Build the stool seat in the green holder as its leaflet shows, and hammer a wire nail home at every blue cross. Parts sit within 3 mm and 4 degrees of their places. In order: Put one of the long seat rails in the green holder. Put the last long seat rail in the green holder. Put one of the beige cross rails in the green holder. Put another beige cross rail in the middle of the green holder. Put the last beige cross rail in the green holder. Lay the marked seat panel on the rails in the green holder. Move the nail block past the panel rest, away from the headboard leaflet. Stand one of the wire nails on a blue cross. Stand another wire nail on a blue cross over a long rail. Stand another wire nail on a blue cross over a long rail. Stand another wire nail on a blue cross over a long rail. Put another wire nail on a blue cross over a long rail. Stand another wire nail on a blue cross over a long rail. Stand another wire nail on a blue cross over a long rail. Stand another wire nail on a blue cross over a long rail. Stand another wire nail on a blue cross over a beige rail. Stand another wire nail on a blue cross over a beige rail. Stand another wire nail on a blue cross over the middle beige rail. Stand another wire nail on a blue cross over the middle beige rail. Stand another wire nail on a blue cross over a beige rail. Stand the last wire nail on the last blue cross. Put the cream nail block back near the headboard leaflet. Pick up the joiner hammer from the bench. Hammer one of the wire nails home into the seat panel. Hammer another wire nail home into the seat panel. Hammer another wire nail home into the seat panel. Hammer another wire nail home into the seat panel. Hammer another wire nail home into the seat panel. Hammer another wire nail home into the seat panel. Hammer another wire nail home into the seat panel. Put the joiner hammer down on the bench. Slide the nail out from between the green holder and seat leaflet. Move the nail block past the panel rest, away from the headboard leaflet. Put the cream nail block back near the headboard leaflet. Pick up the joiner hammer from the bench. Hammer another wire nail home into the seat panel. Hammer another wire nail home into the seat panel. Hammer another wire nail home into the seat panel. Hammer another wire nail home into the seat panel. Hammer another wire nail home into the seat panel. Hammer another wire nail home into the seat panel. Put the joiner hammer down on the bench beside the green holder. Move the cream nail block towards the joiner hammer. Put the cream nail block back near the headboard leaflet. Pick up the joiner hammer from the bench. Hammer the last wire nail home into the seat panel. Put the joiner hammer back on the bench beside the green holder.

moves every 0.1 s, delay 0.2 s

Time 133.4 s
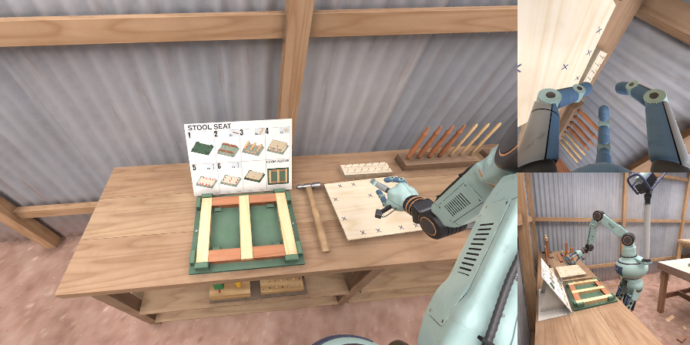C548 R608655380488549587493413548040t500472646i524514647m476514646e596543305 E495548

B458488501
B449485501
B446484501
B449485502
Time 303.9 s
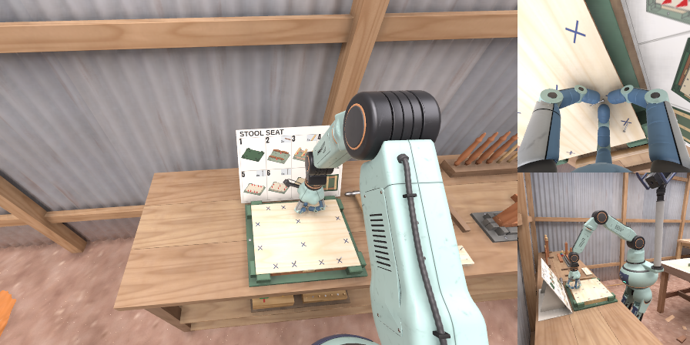C548 R545682372500600500578500562014t500485633i513508633m487508632e548548322 E495548

Rt500505500i496497500m504498500
hold
R500501500t500505500i496497500m504497500
Rt500505500i496498500m504497500
R500501500t500504500i496498500m504497500
Rt500504500i496498500m504498500
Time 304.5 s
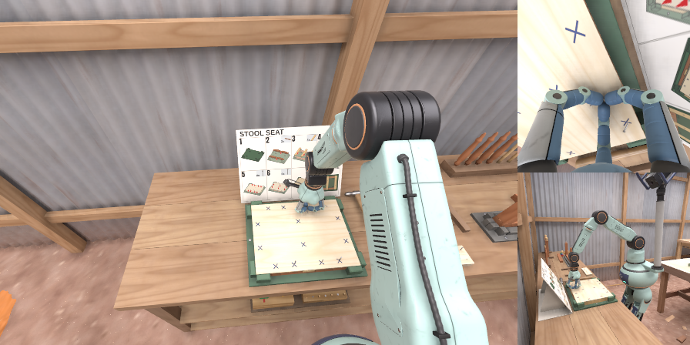C548 R545682372500600500578500562005t500490632i509505632m490506632e548548322 E495548

Rt500503500i496498500m504498500
Rt500501498i498499498m502499498
Rt500503497i495497496m504498496
hold
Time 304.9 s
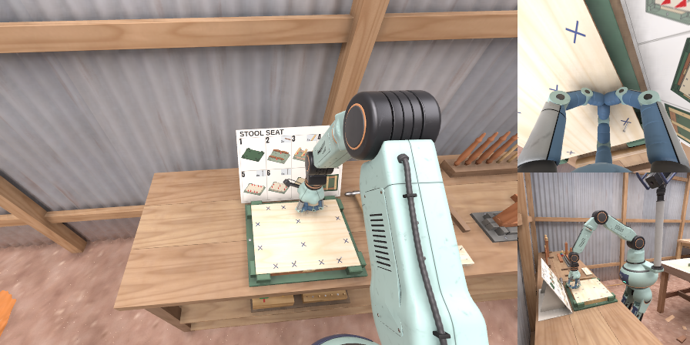C548 R545682372500600500578500562000t500493634i507504634m493504634e548548322 E495548

Rt500504497m505497496
Rm504498497
hold
Rt500504498
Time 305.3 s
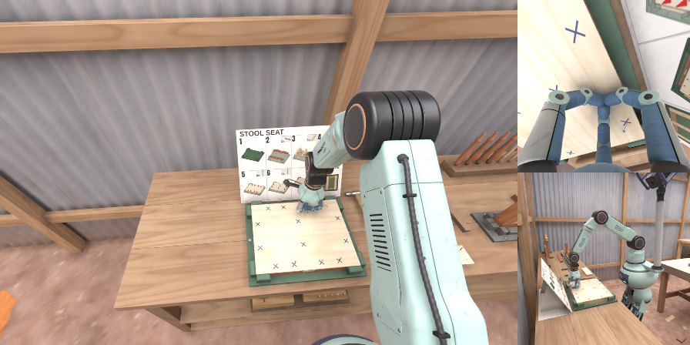C548 R545682372500600500578500562000t500493633i507504633m493504632e548548322 E495548

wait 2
R500497500m504497497
R500493500
R500491500
R500492500
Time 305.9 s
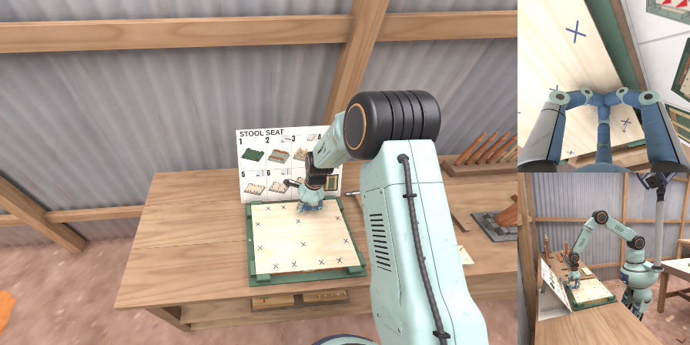C548 R545682372500600500578500562000t500493633i507505633m494504632e548548322 E495548

R500495500
hold
hold
hold
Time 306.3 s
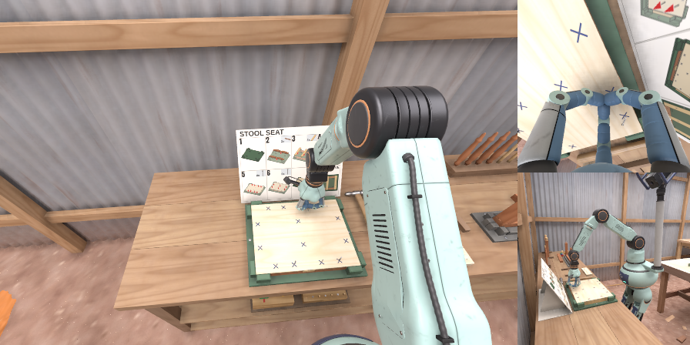C548 R545678372500600500578500562000t500493633i507505633m494504632e548546320 E495548

hold
R500490500
R500478500
R500466500
R501460499
R508458494500498500500
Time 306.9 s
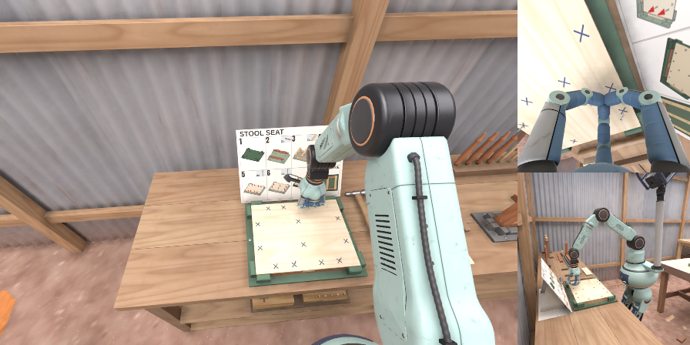C548 R545675372500600500578500562000t500493633i507505633m494504632e548542318 E495548

R517463488500495500500
R528478480499491500500
R536493474499489500500
R540500471499488500500
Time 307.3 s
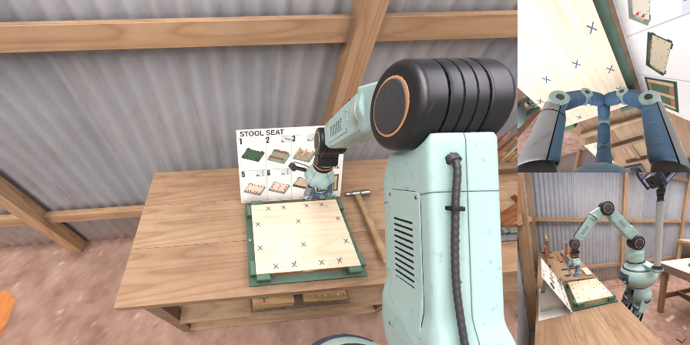C548 R548656369500600501576500565000t500493633i507505633m494504632e550531308 E495548

R541500471500488499500
R541500471500488499500
R540500471499488500500
R541500471499488500500
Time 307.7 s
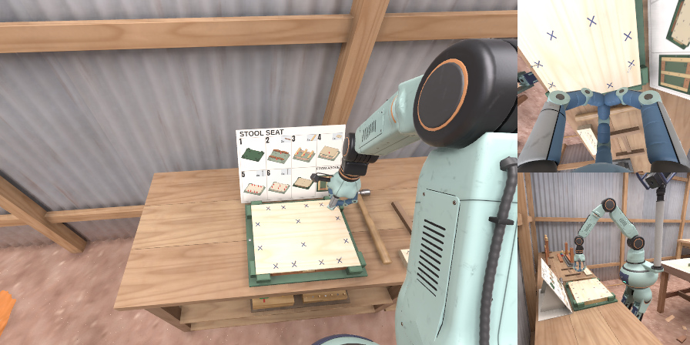C548 R563655359500600500565500576000t500493633i507505633m494504632e558525302 E495548

R541501470500488499500
R540500471500488499500
R540500471499488499500
R540500471499488499500
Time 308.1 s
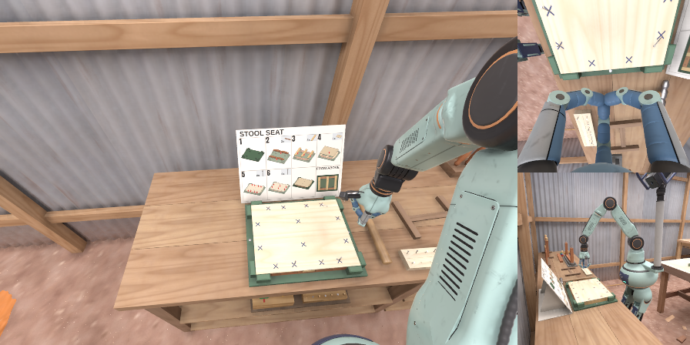C548 R583655345500600501548500588000t500493633i507505633m494504632e567522296 E495548

R540500471499488500500
R541500471500488500500
R540502471500488499500
R534511475499489499500
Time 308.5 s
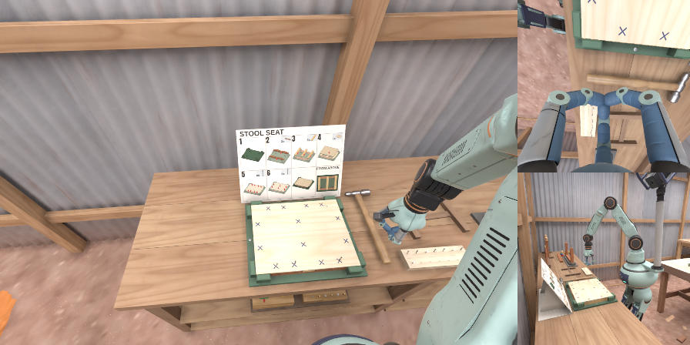C548 R601655332499600500531500595000t500493633i507505633m494504632e575520290 E495548

R526521482499492499500
R515523490500496499500
R506519496500498499500
R501511499
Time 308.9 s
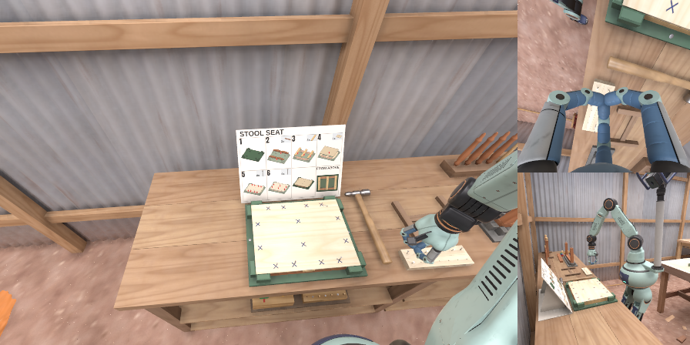C548 R616659321500600500516500599000t500493633i507505633m494504632e585523289 E495548

hold
hold
hold
B500497500
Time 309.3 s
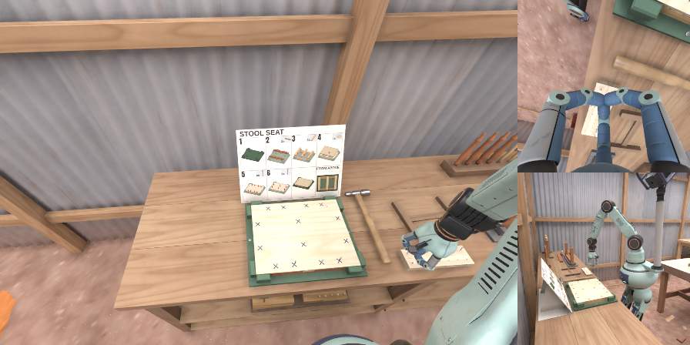C548 R618665320500600500514500599000t500493633i507505633m494504632e588526291 E495548

B500493500
R501501500 B500488500
B500483500
B500478500
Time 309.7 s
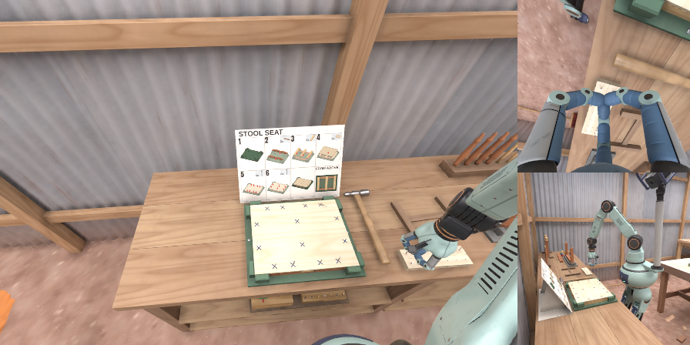C548 R618664320501600500514500599000t500493633i507505633m494504632e588525291 E495548

B500475500
B500471500
B500468500
B500466500
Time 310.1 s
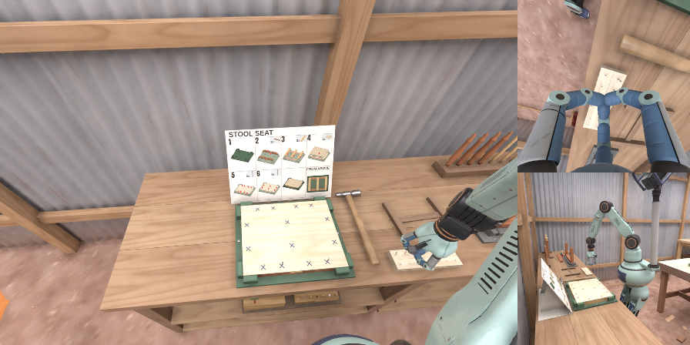C548 R618665320501600500514500599000t500493633i507505633m494504632e587526291 E495548

B500465500
B500464500
B500463500
B500464500
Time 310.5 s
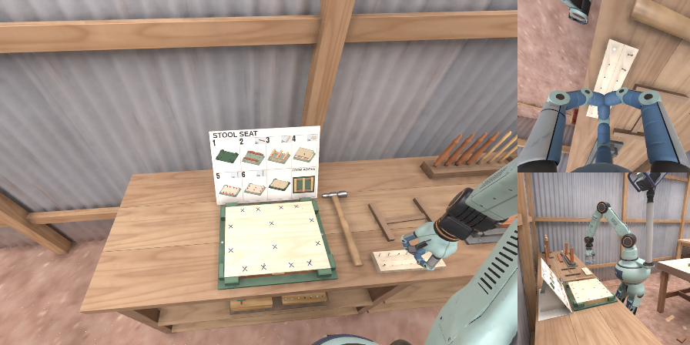C548 R618665320500600500514500599000t500493633i507505633m494504632e586526291 E495548

B500465500
B500467500
B500470500
B500473500
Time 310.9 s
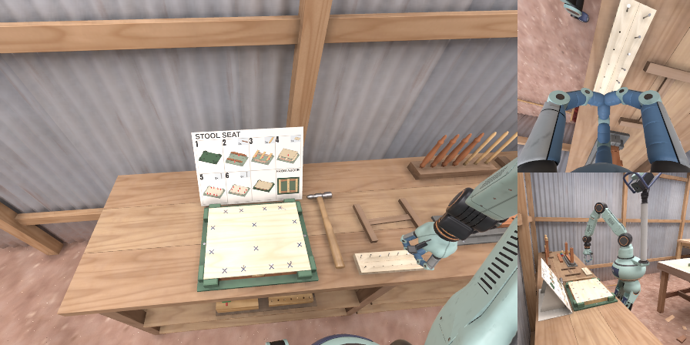C548 R618665320500600500514500599000t500493633i507505633m494504632e588526291 E495548

B500477500
B500481500
B500485500
B500490500
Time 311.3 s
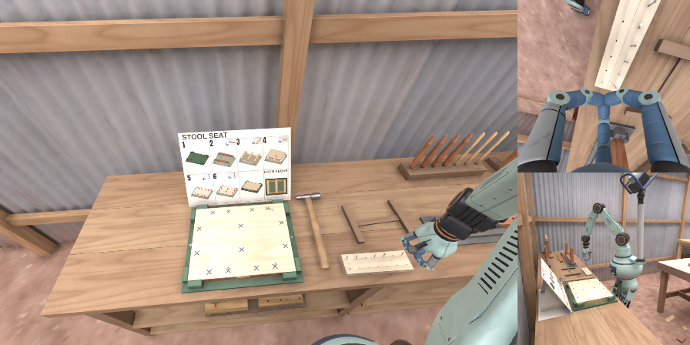C548 R618665320500600500514500599000t500493633i507505633m494504632e587526291 E495548

B500495500
hold
hold
hold
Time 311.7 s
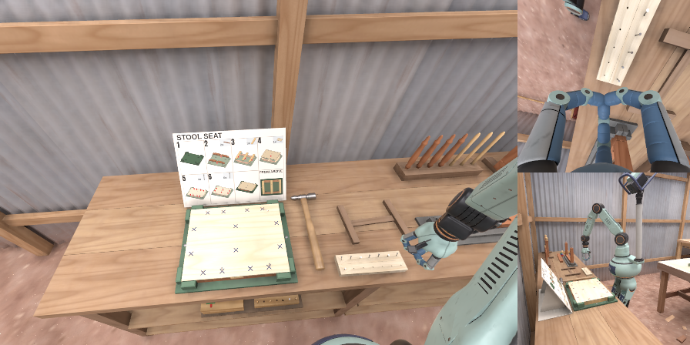C548 R618665320500600500514500599000t500493633i507505633m494504632e588526291 E495548

hold
hold
R500501499502500503500
R500502499505500506500
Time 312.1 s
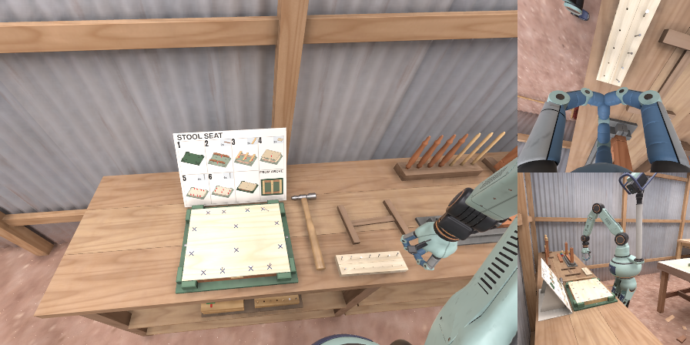C548 R618665320500600500514500599000t500493633i507505633m494504632e588526291 E495548

R501503499508500509500
R501503499510500512500
R501503500511500514500
R501504500512500514500
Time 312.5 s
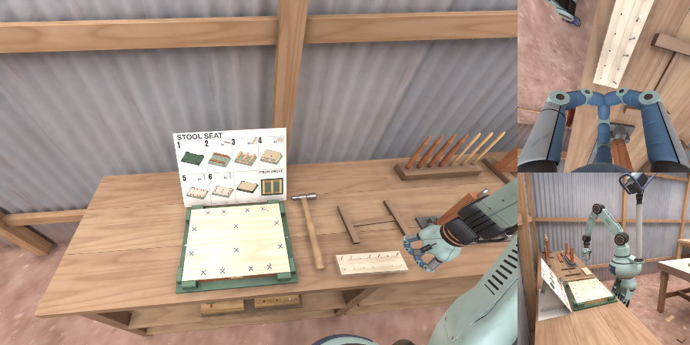C548 R618666320490599508514493599000t500493633i507505633m494504632e592526289 E495548

R501505499512500514500
R501504499512500514500
R501504499513500514500
R501505500513500513500
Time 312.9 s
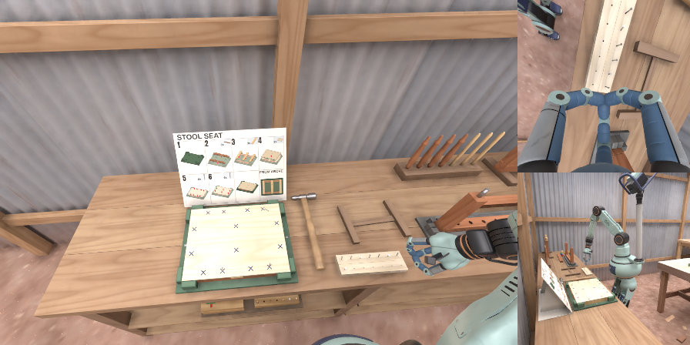C548 R618667320470592525517480596000t500493633i507505633m494504632e602531286 E495548

R501505499512500514500
R501504499512500514500
R501505499512500514500
R501505499512500514500
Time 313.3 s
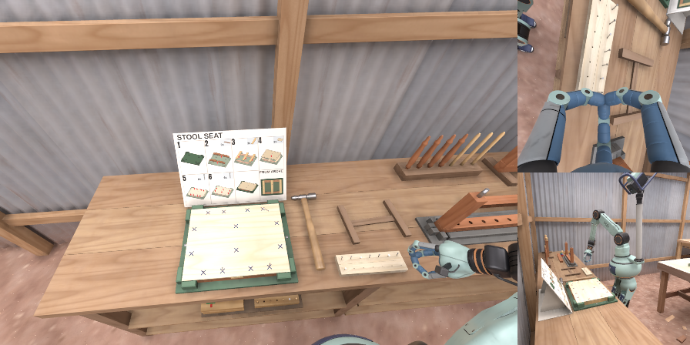C548 R617669320452578540523467592000t500493633i507505633m494504632e614539283 E495548

R501505499512500514500
R500505499512500514500
R500506499512500514500
R500506500512500514500
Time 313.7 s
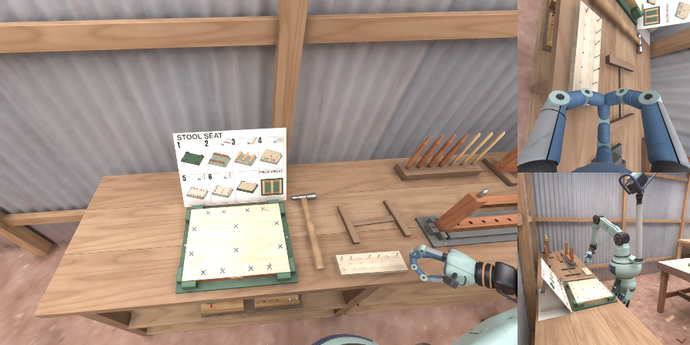C548 R617670321437558552531457585000t500493633i507505633m494504632e625551280 E495548

R500506500511501513500
R500506500511501513500
R500505499511500513500
R500506499511500512500
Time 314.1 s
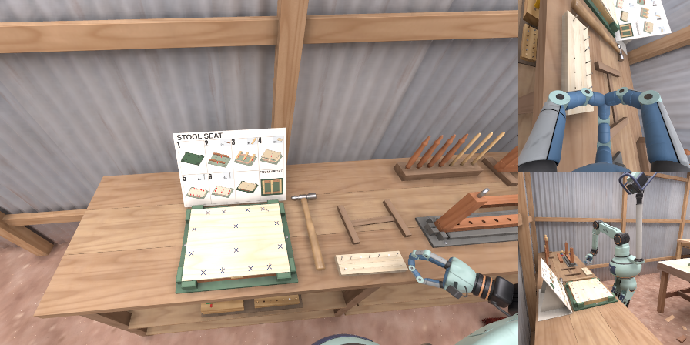C548 R617672321428534560541451577000t500493633i507505633m494504632e633567278 E495548

R500508500508500510500
R500509501505500506500
R499511501503501503500
R499511500
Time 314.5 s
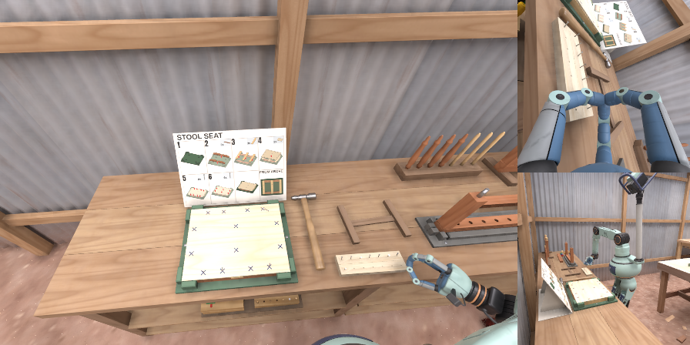C548 R617675321423514563549448570000t500493633i507505633m494504632e638582277 E495548

R500507500
hold
hold
hold
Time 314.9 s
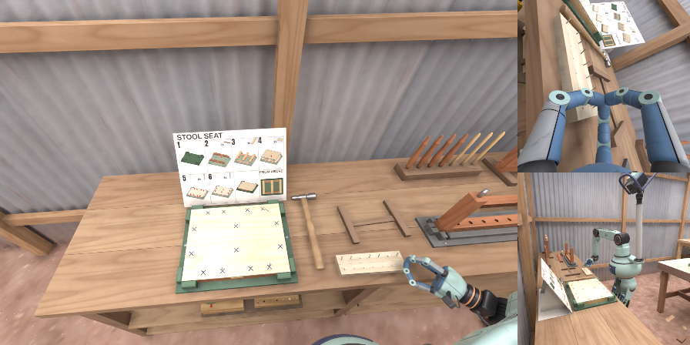C548 R617678321424511564550448569000t500493633i507505633m494504632e639588277 E495548

hold
R500503498
R501506497
R501507498
R500506498
R500505499
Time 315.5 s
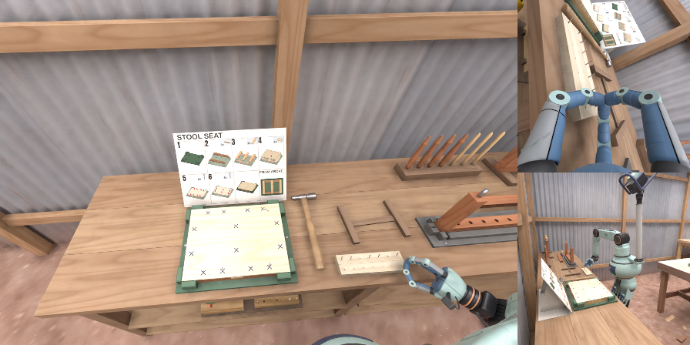C548 R617679320424511564550448569000t500493633i507505633m494504632e639589276 E495548

R500503500
hold
hold
hold
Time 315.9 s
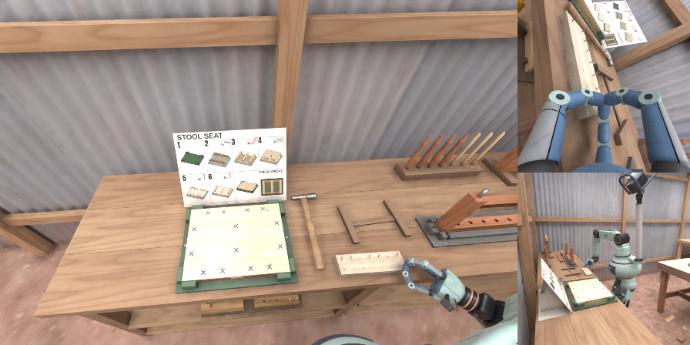C548 R617681320424511564550448569000t500493633i507505633m494504632e639591276 E495548

hold
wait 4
R500500501
hold
hold
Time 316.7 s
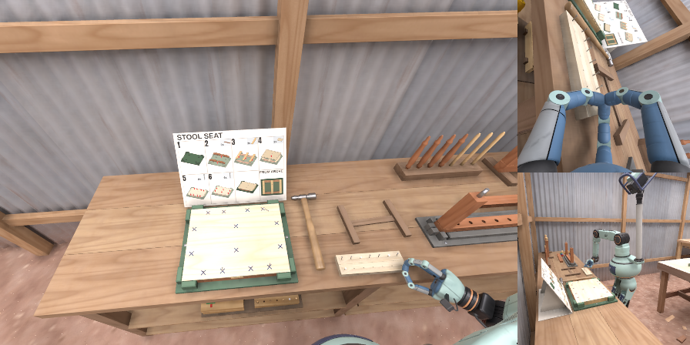C548 R617681320424511564550448569000t500493633i507505633m494504632e639591276 E495548

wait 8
R499500501
hold
R499501501
hold
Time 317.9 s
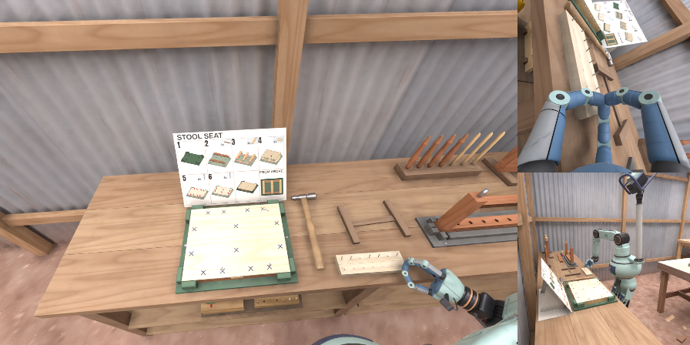C548 R617681320424511564550448569000t500493633i507505633m494504632e639591276 E495548

R500501501
hold
hold
hold
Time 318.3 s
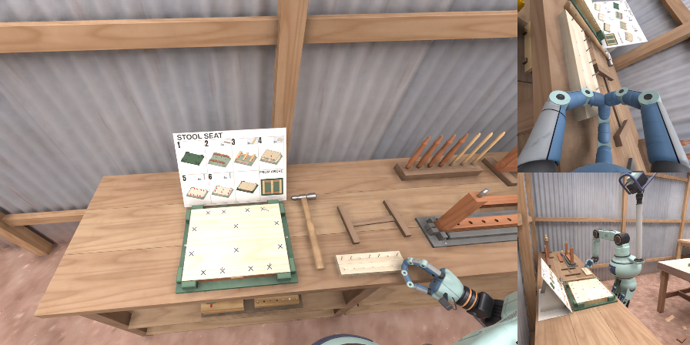C548 R617681321424511564550448569000t500494632i507504633m494504632e639591277 E495548

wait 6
R500500501
hold
Ri496498497m502496498
Rt500502498
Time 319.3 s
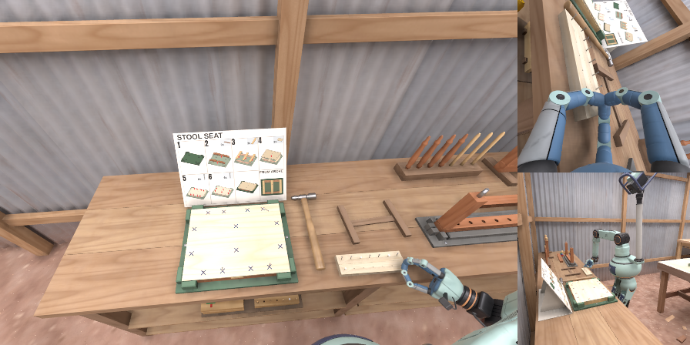C548 R617681321424511564550448569000t500494632i507504633m494504632e639591277 E495548

hold
hold
hold
hold
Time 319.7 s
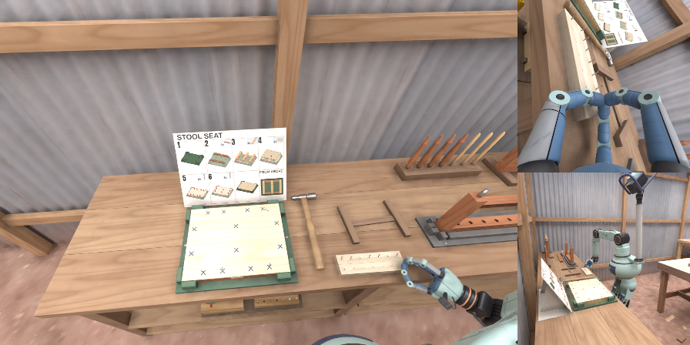C548 R617681321424511564550448569000t500494632i507504633m494504632e639591277 E495548

hold
R500501500
hold
R500501500
R500501500
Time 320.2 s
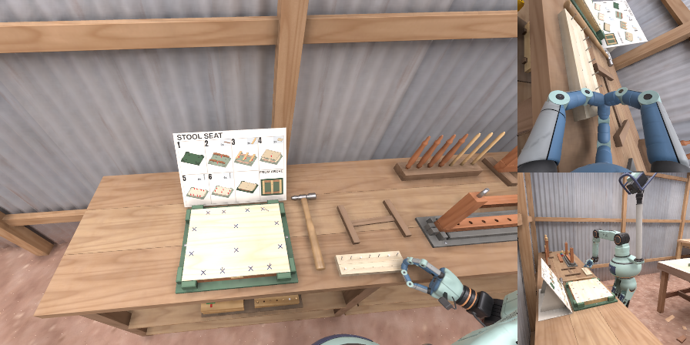C548 R617682321424511564550448569000t500494632i507504633m494504632e639591277 E495548

hold
hold
hold
hold
hold
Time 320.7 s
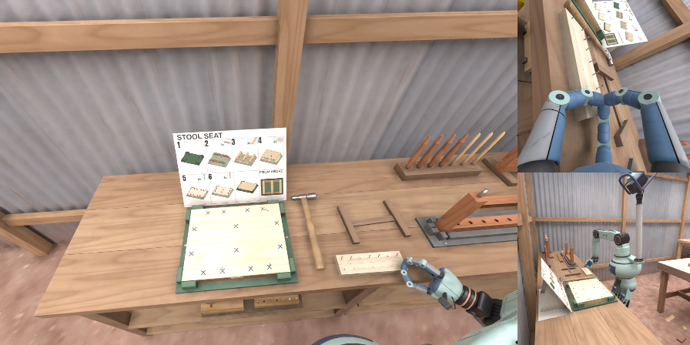C548 R617682321424511564550448569000t500493632i507504633m494504632e639592277 E495548

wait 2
R501501500
hold
R500501500
R500501499
R500502499
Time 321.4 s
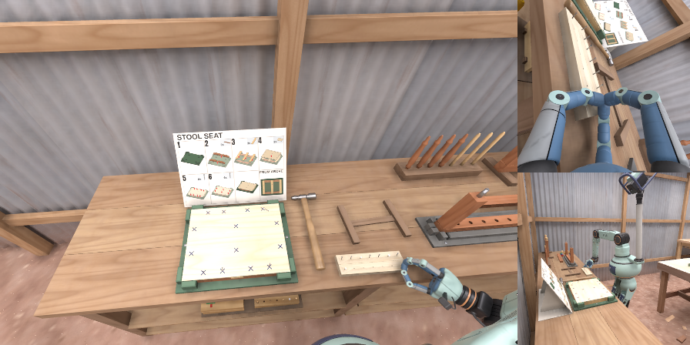C548 R617682321424511564550448569000t500493632i507504633m494504632e639592277 E495548

hold
hold
hold
hold
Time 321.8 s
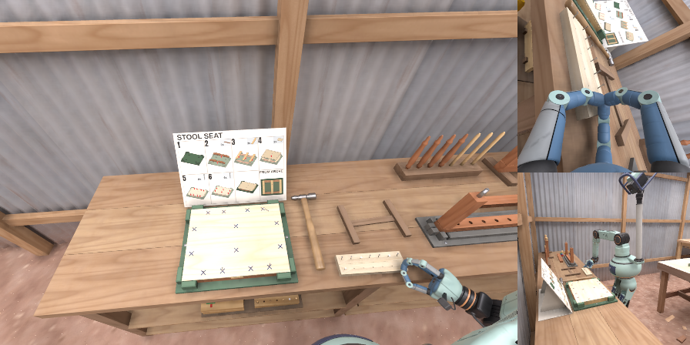C548 R617683321424511564550448569000t500493632i507504633m494504632e639593277 E495548

hold
hold
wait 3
R499500501t500502499i497500498m501497498
Rt500501500i499500500m500499500
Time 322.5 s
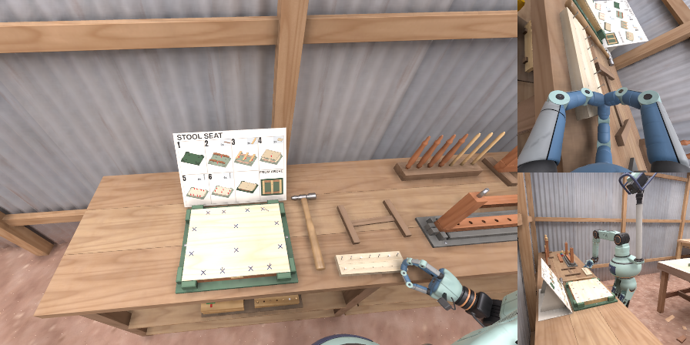C548 R617683321424511564550448569000t500493632i507504633m494504632e639593277 E495548

R500500500t500499500i501501500m499501500
Rt500496500i503502500m497502500
Rt500494500i505503500m495503500
Rt500493500i505503500m494504500
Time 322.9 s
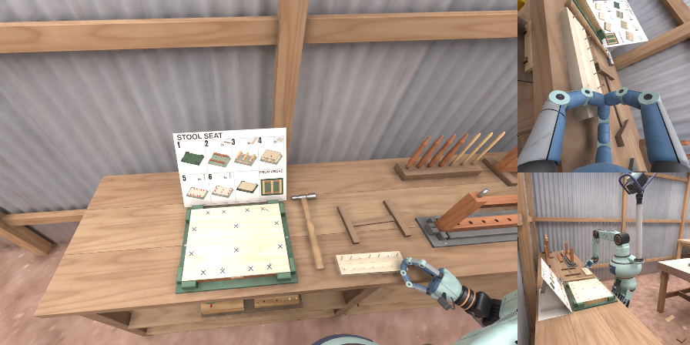C548 R617683321424511564550448569000t500493632i507504633m493504632e639592277 E495548

Rm496502500
Ri502501500
hold
hold
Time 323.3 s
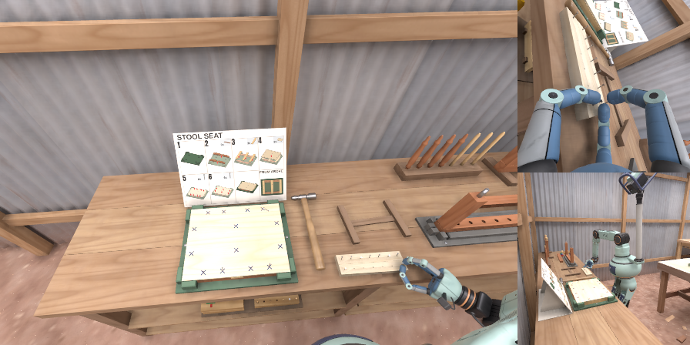C548 R617683321424511564550448569013t500486632i512508633m488507632e639593277 E495548

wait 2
R505497496499499499500
R509492492498499497500
R508482493493500492500
R503472496489500488500t500498500i501500499m498501500
R498460497487498488500i501500499
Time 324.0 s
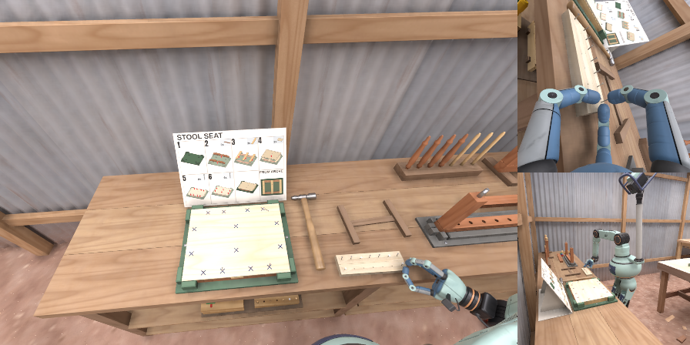C548 R619681319424514563549448570013t500486632i512508633m488507632e639590275 E495548

R493456497486495490500t500499500i501500500
R485475495480491489500
R478500492474487488500
R480510491472487486500
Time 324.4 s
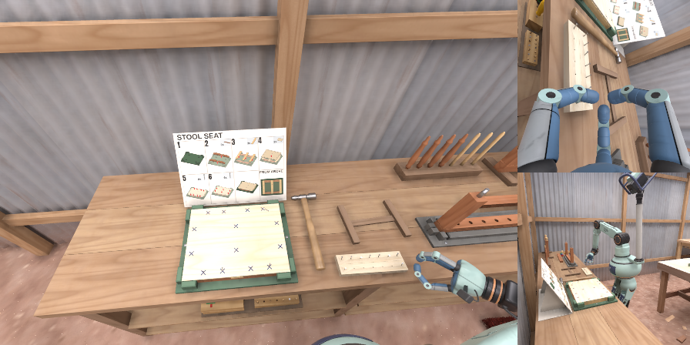C548 R618666317427538557538454580016t500484632i513508632m486508632e633562276 E495548

R485510490473488482500
R492507491476488477500
R499503494480489474500
R506497501485491470500
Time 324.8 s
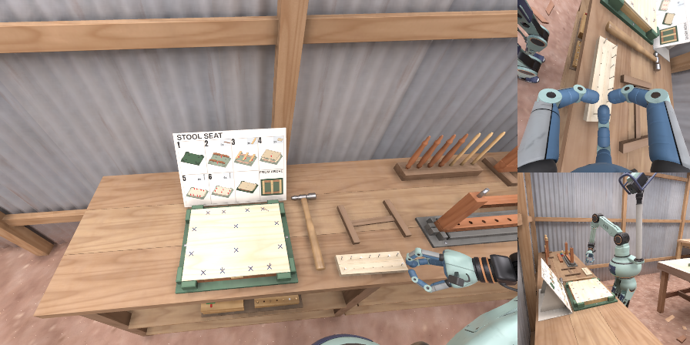C548 R610669312432570523516483597016t500484632i513508633m486508632e619546284 E495548

R511491509490492467500
R512486520496492467500
R511486527502493469500
R507507521504495478500
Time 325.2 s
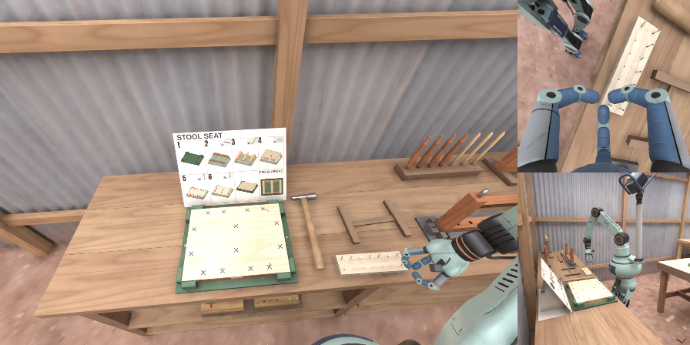C548 R614669311467595498500502600016t500484632i513508633m486508632e600532290 E495548

R503529512503497489500
R502534505
R501526501
R499514500
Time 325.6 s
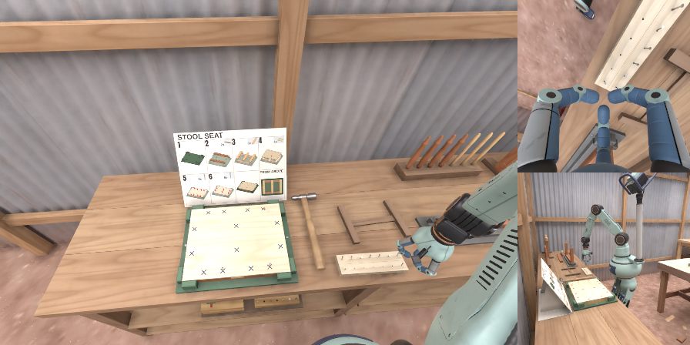C548 R618671320499600500493500600016t500484632i513508633m486508632e592530295 E495548

hold
R500500500
hold
hold
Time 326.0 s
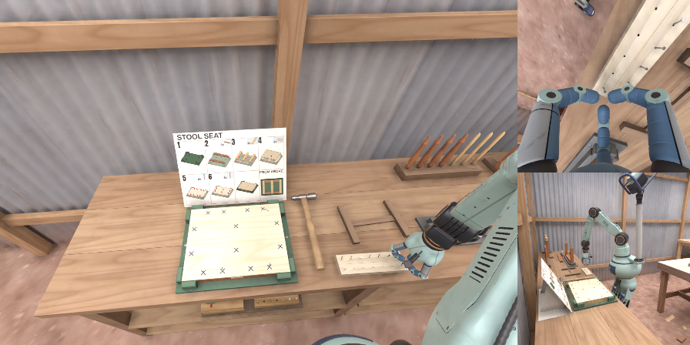C548 R618679320500600500492500600016t500484632i513508633m486508632e594535298 E495548

hold
R501506500
R501512500
R501514500
R500512500
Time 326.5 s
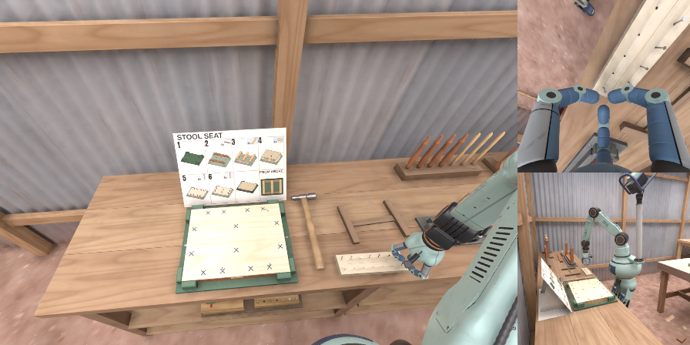C548 R618680320500600500492500600016t500484632i513508633m486508632e595536299 E495548

R500511500
R500510500
R500506500
hold
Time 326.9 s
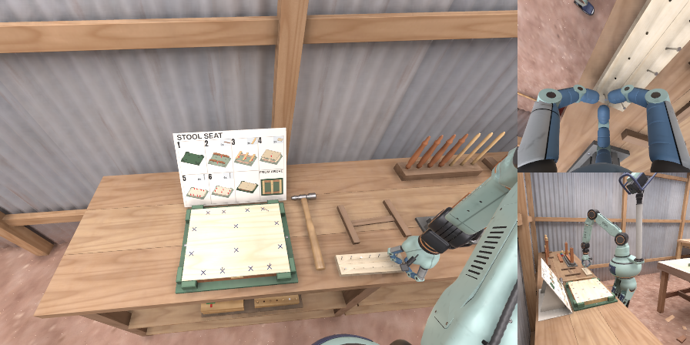C548 R618685320500600500492500600016t500484632i513508633m486508632e597540301 E495548

hold
Rt500505500i496498500m504498500
hold
Rt500505500i496498500
Rt500504500i495497500m504498500
